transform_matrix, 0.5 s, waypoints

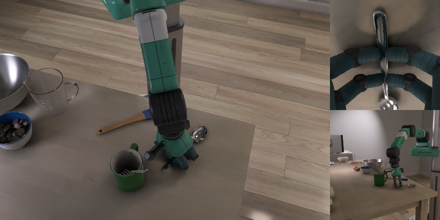R 166 624 2, -15 -4 -99, 28 -96 0, 5, tips 18 -12 130, 18 8 129, -18 8 129, -18 -9 130. Camera 401 1009 763, -29 -56 -78, -89 45 0
matrix: 0.947 0.284 -0.149 0.166 0.280 -0.959 -0.042 0.624 -0.155 -0.002 -0.988 0.002; gripper: 0.005; thumb: 0.018 -0.012 0.130; index: 0.018 0.008 0.129; middle: -0.018 0.008 0.129; ring: -0.018 -0.009 0.130

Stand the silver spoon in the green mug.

matrix: 0.757 0.632 0.168 0.174 0.608 -0.775 0.176 0.622 0.241 -0.031 -0.970 0.079; gripper: 0.000; thumb: 0.018 -0.009 0.128; index: 0.018 0.005 0.128; middle: -0.018 0.005 0.128; ring: -0.018 -0.005 0.128
